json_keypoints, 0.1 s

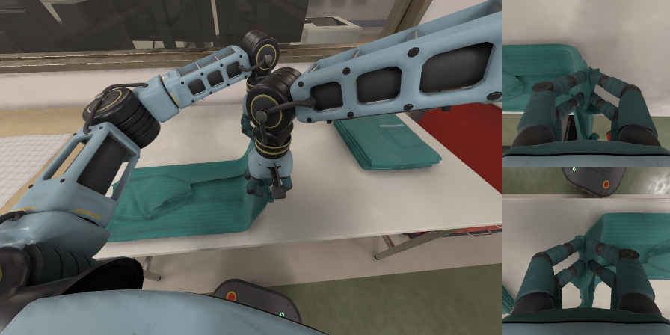R 347 37 173, 0 0 -100, -35 94 1, 0, tips 18 -10 128, 19 6 127, -19 9 128, -19 -9 128. L 539 107 172, 0 0 -100, 34 -94 0, 1, tips 19 10 128, 19 -7 127, -19 -8 128, -19 9 128. Base. Head 15 50. Camera 131 15 510, 62 17 -77, 26 -97 -1
{"right": {"points": [347.5, 36.8, 292.5, 350.7, 27.9, 172.5, 343.7, 46.8, 172.6], "thumb": [18.5, -10.3, 127.9], "index": [18.6, 6.1, 127.1], "middle": [-18.6, 8.6, 128.0], "ring": [-18.6, -9.1, 128.4]}, "left": {"points": [538.8, 107.0, 291.6, 542.4, 97.5, 171.6, 535.1, 117.4, 171.6], "thumb": [18.9, 10.4, 127.9], "index": [18.6, -7.0, 127.3], "middle": [-18.6, -8.1, 128.1], "ring": [-18.6, 9.5, 128.2]}, "base": [0.0, 0.0, 0.000], "head": [0.262, 0.873]}

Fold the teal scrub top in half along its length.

{"right": {"points": [345.3, 40.4, 293.3, 348.6, 31.2, 173.2, 341.7, 50.0, 173.3], "thumb": [18.5, 15.6, 112.0], "index": [18.6, -28.9, 98.1], "middle": [-18.6, -29.2, 97.0], "ring": [-18.6, 29.9, 96.3]}, "left": {"points": [536.9, 110.8, 292.6, 540.5, 101.4, 172.6, 533.6, 120.2, 172.6], "thumb": [18.8, -15.3, 112.0], "index": [18.6, 28.9, 98.2], "middle": [-18.6, 29.7, 96.9], "ring": [-18.6, -28.5, 97.2]}, "base": [-11.2, 31.4, 0.000], "head": [0.260, 0.872]}
